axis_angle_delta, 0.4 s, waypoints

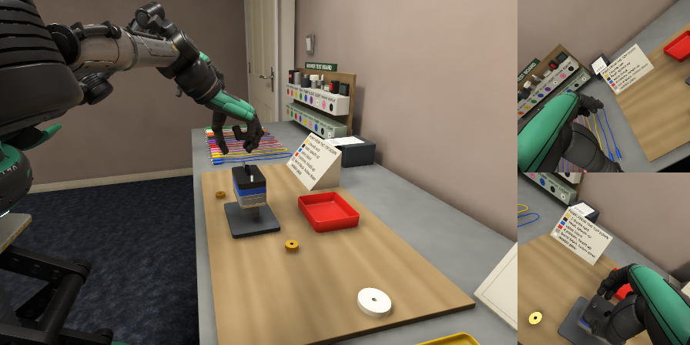R 549 60 976, -1 16 -99, 99 13 1, 35, tips 15 22 124, 24 71 125, 7 72 125, -10 40 66, -21 39 60. L 489 325 1067, 0 0 -100, -100 0 0, 96, tips 15 12 123, 21 -106 124, 4 -106 125, -12 -107 122, -28 -104 102. Camera 472 -537 1165, 19 90 -39, 98 -22 -3

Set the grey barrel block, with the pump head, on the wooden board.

right position: 1.7 -3.4 -2.3; rotation: 0.95 0.06 -0.32 2.9; thumb: 0.0 0.1 0.0; index: 0.0 0.0 0.0; middle: 0.0 0.0 0.0; ring: 0.0 0.0 0.0; little: 0.0 -0.1 -0.1
left position: 0.0 0.0 0.0
